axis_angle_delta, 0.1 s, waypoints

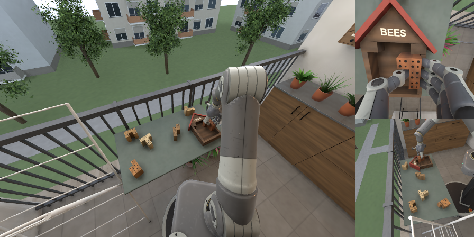R 628 3 86, 2 -2 -100, 59 -80 3, 22, tips 0 -23 175, 30 22 178, 0 22 178, -30 21 178. Base. Camera 17 169 806, 64 10 -76, 16 -99 0

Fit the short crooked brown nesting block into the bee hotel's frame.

position: 0.1 0.0 -0.5; rotation: 0.22 -0.97 -0.03 0.2; gripper: 0.8; thumb: 0.0 0.1 0.0; index: 0.0 -0.1 0.0; middle: 0.0 0.0 0.0; ring: 0.0 -0.1 -0.1
base: -0.1 0.0 0.0
